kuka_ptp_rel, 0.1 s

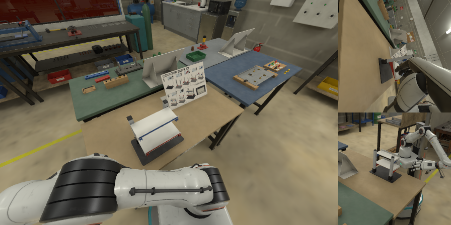R joints -86 45 77 -95 150 44, 202 439 149, -10 -65 -75, 88 -42 25, 136, tips 22 -16 175, 30 148 177, 6 149 178, -18 150 172, -40 147 146. Torso joints 493. Base. Head -11 49. Camera 16 144 756, 64 -13 -76, -20 -98 0

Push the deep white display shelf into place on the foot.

END
